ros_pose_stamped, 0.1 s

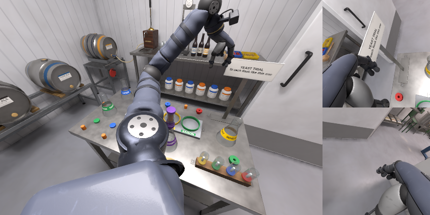R 516 -82 327, 0 0 -100, 100 0 0, 96, tips 15 -12 123, 21 106 124, 4 106 125, -13 107 122, -28 104 102. L 462 497 402, 0 0 -100, -100 -2 -1, 60, tips 15 -9 124, 24 -84 125, 7 -84 125, -10 -41 66, -21 -39 59. Head 75 41. Camera 73 81 577, 20 73 -66, 96 -27 0
right_pose: {position: {x: 0.5158, y: -0.0818, z: 0.3268}, orientation: {x: -0.707, y: -0.707, z: 0.000, w: 0.001}}
right_gripper: {position: 0.0960}
right_thumb: {thumb_x: 0.0149, thumb_y: -0.0120, thumb_z: 0.1231}
right_index: {index_x: 0.0211, index_y: 0.1056, index_z: 0.1242}
right_middle: {middle_x: 0.0039, middle_y: 0.1063, middle_z: 0.1253}
right_ring: {ring_x: -0.0125, ring_y: 0.1067, ring_z: 0.1216}
right_little: {little_x: -0.0281, little_y: 0.1043, little_z: 0.1022}
left_pose: {position: {x: 0.4620, y: 0.4967, z: 0.4016}, orientation: {x: -0.713, y: 0.701, z: 0.000, w: 0.003}}
left_gripper: {position: 0.0599}
left_thumb: {thumb_x: 0.0152, thumb_y: -0.0094, thumb_z: 0.1241}
left_index: {index_x: 0.0241, index_y: -0.0844, index_z: 0.1251}
left_middle: {middle_x: 0.0065, middle_y: -0.0842, middle_z: 0.1251}
left_ring: {ring_x: -0.0102, ring_y: -0.0406, ring_z: 0.0664}
left_little: {little_x: -0.0212, little_y: -0.0388, little_z: 0.0595}
head: {pan: 1.301, tilt: 0.715}

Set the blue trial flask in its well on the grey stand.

right_pose: {position: {x: 0.5154, y: -0.0819, z: 0.3270}, orientation: {x: -0.707, y: -0.707, z: 0.000, w: 0.000}}
left_pose: {position: {x: 0.4191, y: 0.5279, z: 0.3844}, orientation: {x: -0.744, y: 0.668, z: -0.002, w: 0.001}}
left_gripper: {position: 0.0598}
left_thumb: {thumb_x: 0.0153, thumb_y: -0.0100, thumb_z: 0.1240}
left_index: {index_x: 0.0241, index_y: -0.0846, index_z: 0.1251}
left_middle: {middle_x: 0.0065, middle_y: -0.0840, middle_z: 0.1251}
left_ring: {ring_x: -0.0103, ring_y: -0.0406, ring_z: 0.0659}
left_little: {little_x: -0.0208, little_y: -0.0389, little_z: 0.0596}
head: {pan: 1.299, tilt: 0.715}
